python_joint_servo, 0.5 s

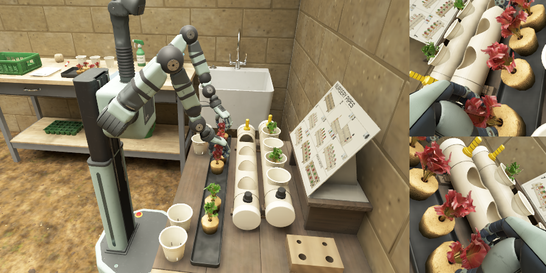R joints 141 -9 26 126 10 23 0, 440 -31 98, 1 0 -100, 92 39 1, 40, tips 13 9 105, 18 60 106, 3 63 105, -11 64 102. L joints 144 24 -11 129 -18 12 -56, 438 234 96, 1 0 -100, -86 50 -1, 34, tips 12 -17 105, 18 -64 106, 3 -63 105, -11 -64 102. Torso joints 708. Base. Camera 507 -1084 796, -11 86 -50, 99 12 0
right.servo_j([2.459, -0.151, 0.449, 2.206, 0.175, 0.403, -0.002])
right.gripper.move(0.040)
right.move_thumb(0.013, 0.009, 0.105)
right.move_index(0.018, 0.060, 0.106)
right.move_middle(0.003, 0.063, 0.105)
right.move_ring(-0.011, 0.064, 0.102)
left.servo_j([2.520, 0.413, -0.189, 2.253, -0.321, 0.204, -0.975])
left.gripper.move(0.034)
left.move_thumb(0.012, -0.017, 0.105)
left.move_index(0.018, -0.064, 0.106)
left.move_middle(0.003, -0.063, 0.105)
left.move_ring(-0.011, -0.064, 0.102)
torso.move(0.708)
base.move(0.000, 0.000, 0.000)

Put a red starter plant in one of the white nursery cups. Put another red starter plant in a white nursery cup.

right.servo_j([2.459, -0.151, 0.448, 2.204, 0.174, 0.402, -0.002])
right.gripper.move(0.019)
right.move_thumb(0.014, 0.023, 0.103)
right.move_index(0.017, 0.050, 0.103)
right.move_middle(0.003, 0.058, 0.105)
right.move_ring(-0.011, 0.054, 0.102)
left.servo_j([2.519, 0.413, -0.189, 2.252, -0.321, 0.202, -0.973])
left.gripper.move(0.018)
left.move_thumb(0.013, -0.026, 0.103)
left.move_index(0.018, -0.055, 0.105)
left.move_middle(0.003, -0.061, 0.105)
left.move_ring(-0.010, -0.055, 0.102)
base.move(0.000, 0.000, 0.001)
